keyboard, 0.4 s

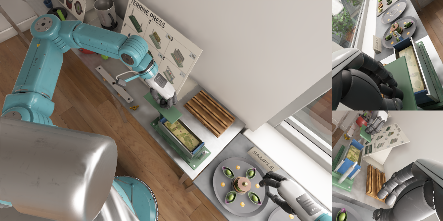R 302 583 38, -11 96 25, -37 -28 89, 17, tips 15 31 125, 24 62 126, 6 63 125. L -1 614 332, -1 100 0, -89 -1 45, 17, tips 16 -30 124, 24 -63 125, 6 -62 125. Base. Camera 788, 2 90 44, 100 -2 0

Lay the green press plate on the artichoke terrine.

L> d59 f17 s65 x15
